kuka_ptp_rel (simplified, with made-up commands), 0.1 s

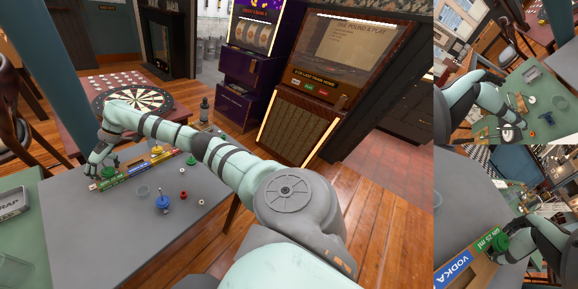R joints 64 36 -34 64 120 -101 -34, 580 -142 47, 2 1 -100, -6 100 1, 51, tips 12 7 104, 18 71 105, 4 71 105. L joints 97 75 -61 113 109 -101 93, 516 206 284, 0 0 -100, -100 0 0, 81, tips 13 10 103, 18 -89 104, 3 -90 105. Torso joints 233. Base. Head -52 37. Camera 119 -68 514, 40 -63 -67, -78 -61 11

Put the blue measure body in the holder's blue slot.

R: PTP_REL {A1 0.31, A2 0.24, A3 -0.02, A4 0.38, A5 0.38, A6 -0.31, A7 0.62}
R: GRIP(51.8)
